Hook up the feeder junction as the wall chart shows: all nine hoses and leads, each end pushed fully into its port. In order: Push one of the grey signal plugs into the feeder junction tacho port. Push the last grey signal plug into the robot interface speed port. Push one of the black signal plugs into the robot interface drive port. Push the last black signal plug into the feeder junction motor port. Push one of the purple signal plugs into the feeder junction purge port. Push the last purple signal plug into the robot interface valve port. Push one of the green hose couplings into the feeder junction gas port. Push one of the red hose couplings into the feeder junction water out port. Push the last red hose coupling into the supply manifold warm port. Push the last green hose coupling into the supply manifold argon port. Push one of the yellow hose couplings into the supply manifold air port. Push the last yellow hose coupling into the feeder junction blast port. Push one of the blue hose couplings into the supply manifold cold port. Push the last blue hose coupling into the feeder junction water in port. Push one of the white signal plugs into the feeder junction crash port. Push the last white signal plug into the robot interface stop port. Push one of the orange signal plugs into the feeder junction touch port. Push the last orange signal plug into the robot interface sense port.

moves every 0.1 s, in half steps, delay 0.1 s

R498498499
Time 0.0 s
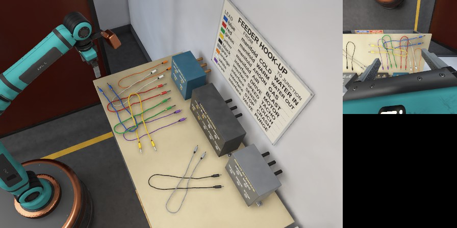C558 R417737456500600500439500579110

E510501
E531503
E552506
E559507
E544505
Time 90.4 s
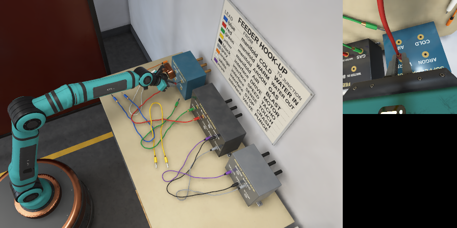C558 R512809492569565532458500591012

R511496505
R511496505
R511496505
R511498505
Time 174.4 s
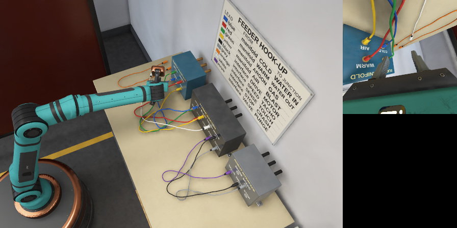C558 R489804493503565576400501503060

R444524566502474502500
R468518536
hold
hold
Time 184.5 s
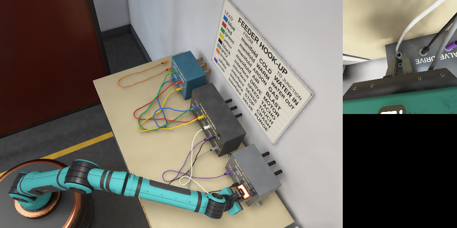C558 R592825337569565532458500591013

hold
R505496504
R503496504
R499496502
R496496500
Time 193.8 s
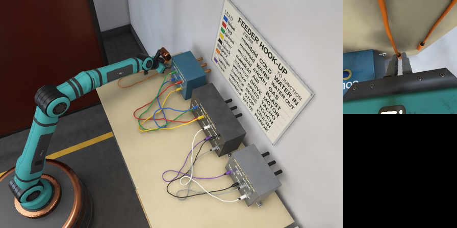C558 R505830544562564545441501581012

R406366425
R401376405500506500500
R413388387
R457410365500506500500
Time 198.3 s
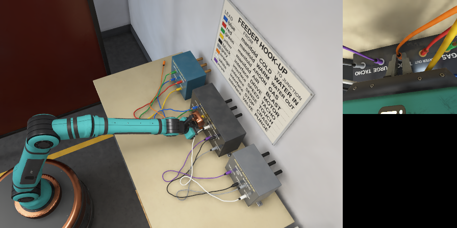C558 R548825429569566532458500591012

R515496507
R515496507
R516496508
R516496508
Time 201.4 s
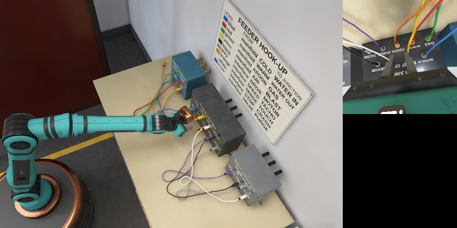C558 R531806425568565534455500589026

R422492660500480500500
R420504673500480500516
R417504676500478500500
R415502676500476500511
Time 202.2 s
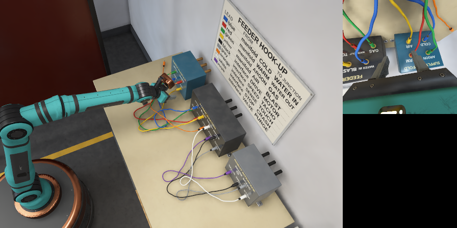C558 R506805476559565548437500577061

R413498675500476500500
R413496675500478500500
R412494676501478499500
R412492673503480500500
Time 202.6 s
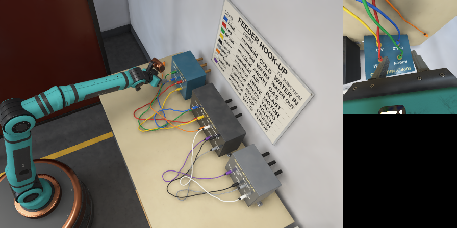C558 R493805503553565555428501569061

R415494670503482500500
R423500651503484500500
R437512621
R456520585502492499500
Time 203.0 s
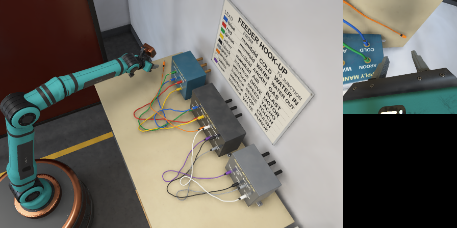C558 R480805529548565560422500562061

R476518547
hold
hold
hold
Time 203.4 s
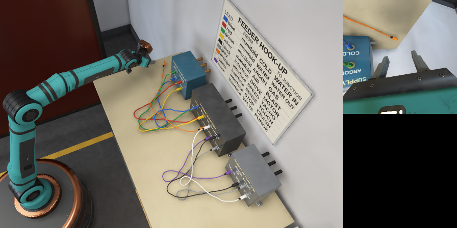C558 R476808537547564561420501560061

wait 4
R500496497
hold
hold
hold
R517514512500494500489
R535532526500488500467
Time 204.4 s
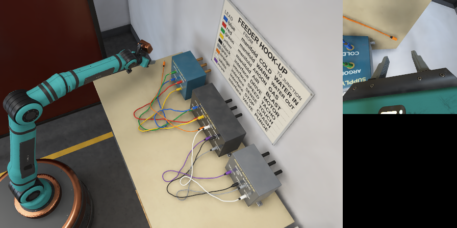C558 R476808537546564561420500560061

R559556549500476500500
R573572563501466502500
R581580571501458502500
R583584571500456500500
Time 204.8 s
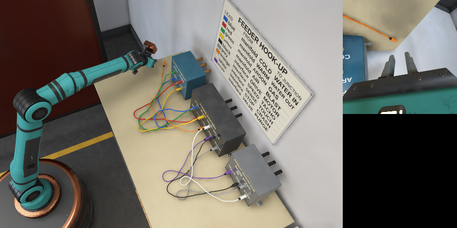C558 R483815543540565565415500552028

R571584560502464499500
R556582545502476499500
R534572525
R517556511
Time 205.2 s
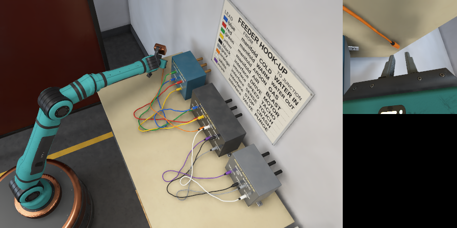C558 R495828553526565572406500534028

R507534502
hold
R499504498
hold
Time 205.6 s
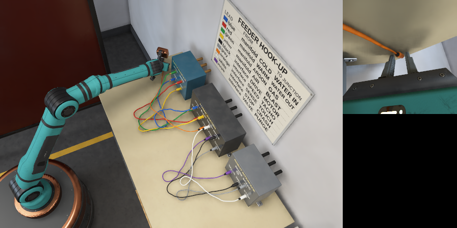C558 R498836555524564573405500532028

hold
R499496498500500500473
hold
hold
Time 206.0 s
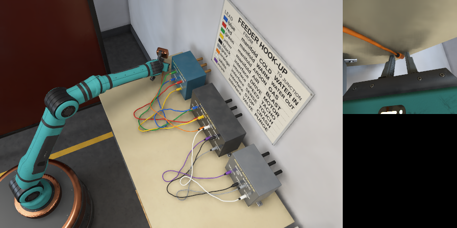C558 R498836554524564573405500532024

hold
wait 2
R496470495
R492440490
R480400473500504500500
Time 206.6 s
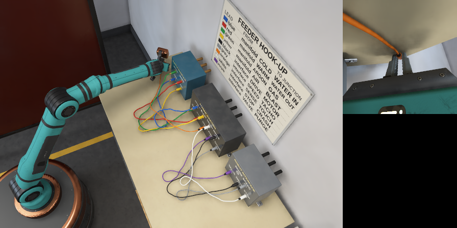C558 R498836554524565572405500532013

R466374455500506500500
R445364432500510500500
R429364413500512500500
R423374394500514500500
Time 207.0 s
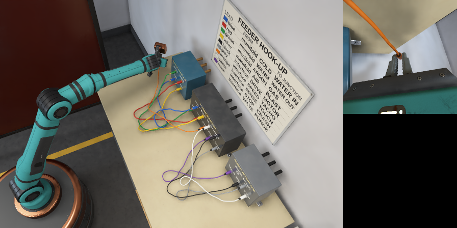C558 R494819549526564572406500534013

R431384376500514500500
R459404357498516501500
R493426342498516501500
R530454335498518501500
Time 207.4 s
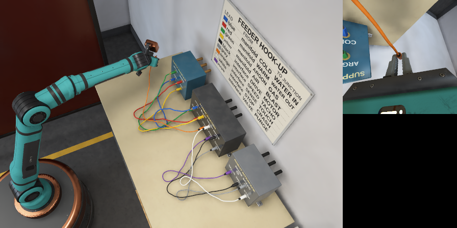C558 R483801531532564570409500541013

R561476331498520501500
R578490332498520501500
R584494332498520501500
R587496332497522499500
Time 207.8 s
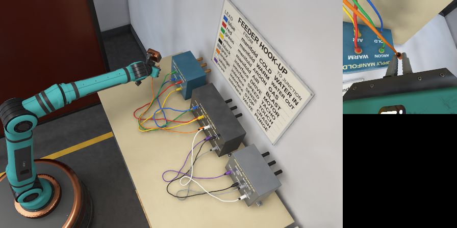C558 R490795506538565566413500550013

R587496332499522498500
R589496332499524498500
R588498332500524500500
R590498332498524501500
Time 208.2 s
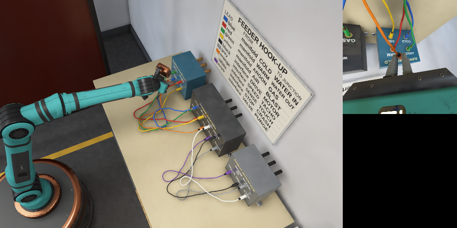C558 R503795480545565561420500559013

R588498331497522500500
R588498332497522500500
R588500331497522500500
R589498331499524499500
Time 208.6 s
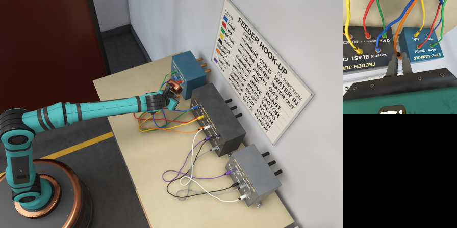C558 R517795454552565555427500569013

R589498332499524499500
R587498332499522499500
R587498332499522501500
R587498333500520500500
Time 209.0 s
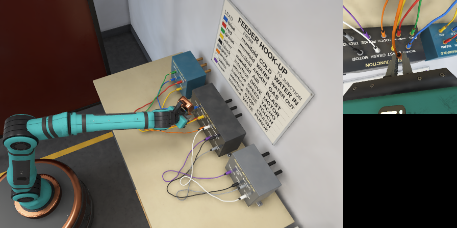C558 R531795428558565549436500577013

R587498332500520500500
R587502333498520499500
R586502333498520499500
R585506333498518499500
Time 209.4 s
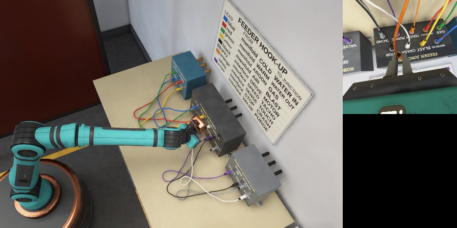C558 R545795402562566542444499583013

R584508333498516499500
R585514334498516499500
R585520339498514499500
R587538363500512500500
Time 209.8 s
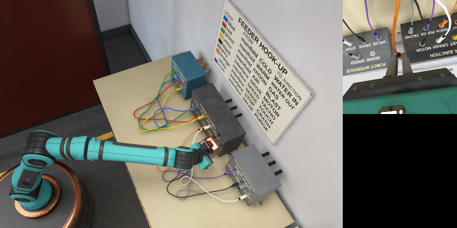C558 R559797376566566536452500588013

R587556394500510500500
R579562441
R565554481
R542534500
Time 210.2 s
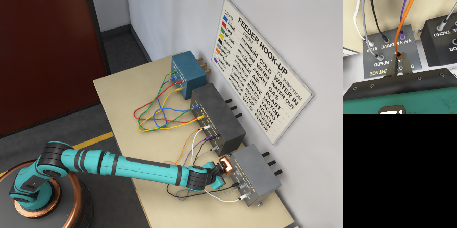C558 R572805358567566533457499590013

R522514506
hold
hold
hold
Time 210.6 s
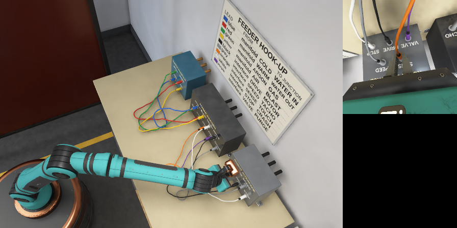C558 R578809358568566532458500591013

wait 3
R495496502
hold
hold
R496494503
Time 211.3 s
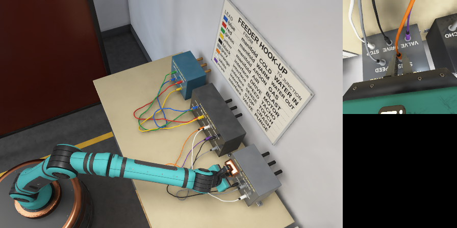C558 R578809358568566532458500591013

hold
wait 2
R503496504
R506496505499502502500
R510496507
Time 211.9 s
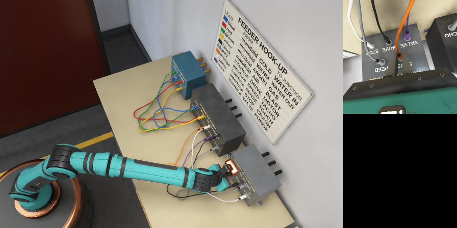C558 R578809358568566532458500591013

R510496507
R510496507
R510496507
R510494507
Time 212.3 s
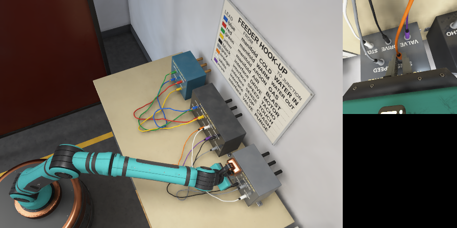C558 R580809359567567531458500591013

R512494508
R514494508
R512494508
R514494508
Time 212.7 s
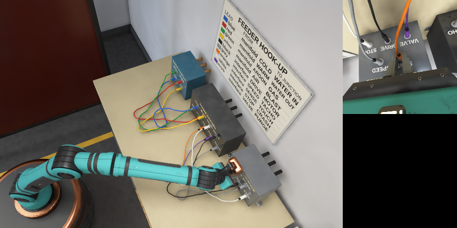C558 R581809360567568531458500591013

R514496508500500496500
hold
hold
R501494503
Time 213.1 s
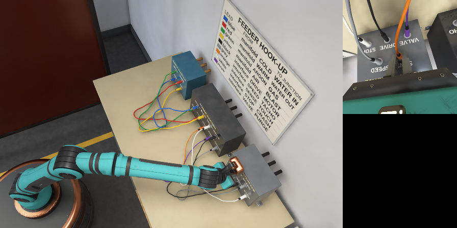C558 R583809360567568531458500591013

R497494501
R494494499
hold
R494494499
R494494499
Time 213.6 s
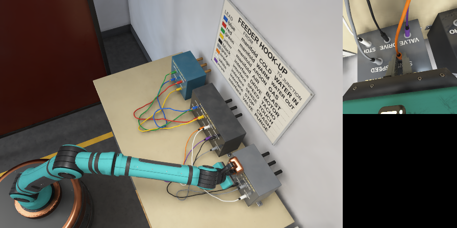C558 R583809360568567531458500591013

hold
hold
R497496501
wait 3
R496496498500500500514
hold
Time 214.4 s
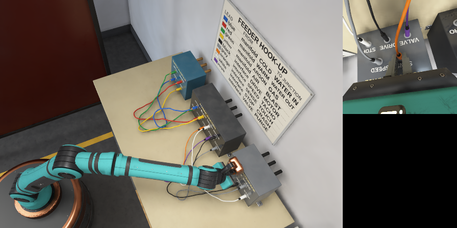C558 R583809360568567531458500591013

hold
R497496501
R492488498
R478470494
R455448493
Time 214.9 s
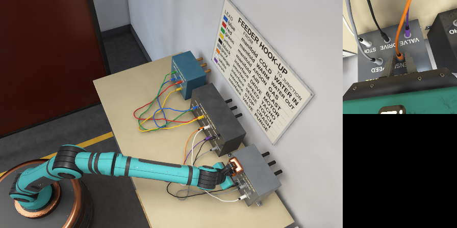C558 R582809360568567531458500591027

R425424501
R398414521500500500503
R379418548499500502500
R368426572498500504518
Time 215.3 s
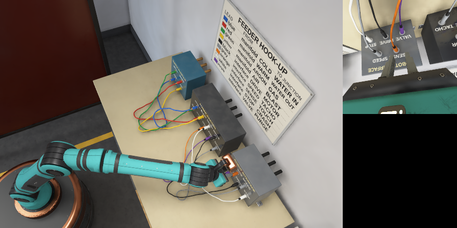C558 R571799361568566531458500591030

R364434585
R361438588497500505527
R360440590
R358440589498498505530
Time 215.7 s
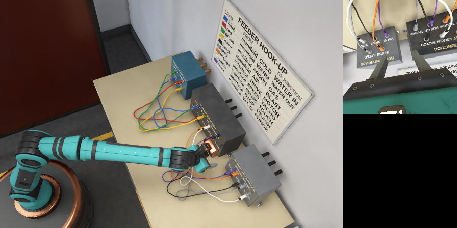C558 R551788374567568530458500591073

R359440592498498505500
R359440592498498505516
R359440591499500506500
R361440590499500506500
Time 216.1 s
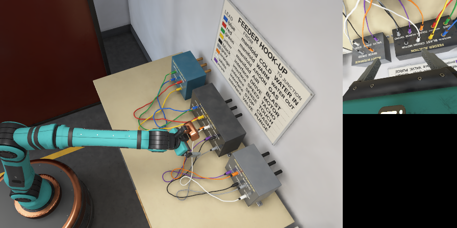C558 R529780388565570530458501591110

R366442586
R380448579
R400458564
R428468546499498502500
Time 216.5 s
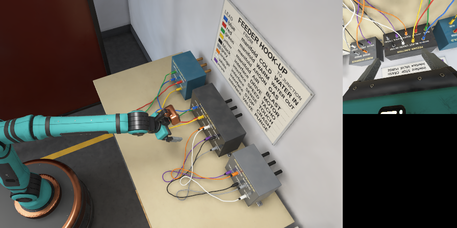C558 R509771401564571529458500591110

R456480528
hold
hold
hold
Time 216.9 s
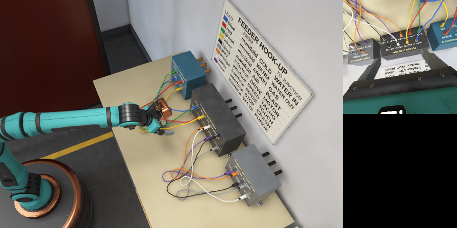C558 R503769405563572529458500591110

hold
hold
hold
hold
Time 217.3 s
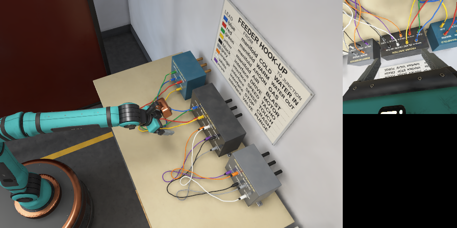C558 R502769405563572530457500591110

hold
hold
hold
hold
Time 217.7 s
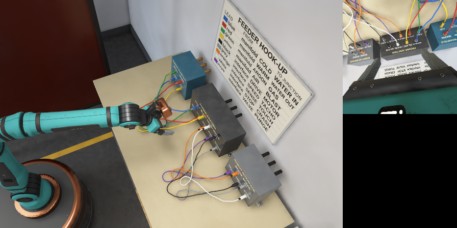C558 R502769405563572530457500590110

done
